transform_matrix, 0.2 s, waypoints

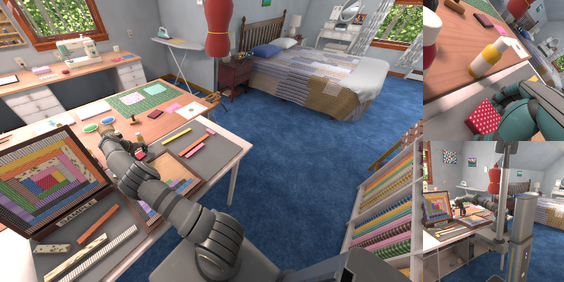R 654 -47 25, 1 0 -100, 28 -96 0, 42, tips 13 11 104, 20 66 106, 6 65 105. Base. Camera -3 99 670, 49 -52 -70, -73 -69 0
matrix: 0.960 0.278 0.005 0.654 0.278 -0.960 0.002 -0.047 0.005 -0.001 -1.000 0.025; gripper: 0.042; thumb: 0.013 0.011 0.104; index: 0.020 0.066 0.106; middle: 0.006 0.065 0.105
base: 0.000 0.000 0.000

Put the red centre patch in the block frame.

matrix: 0.960 0.278 0.005 0.654 0.278 -0.960 0.002 -0.046 0.005 -0.001 -1.000 0.042; gripper: 0.026; thumb: 0.013 0.021 0.103; index: 0.020 0.059 0.105; middle: 0.006 0.062 0.104
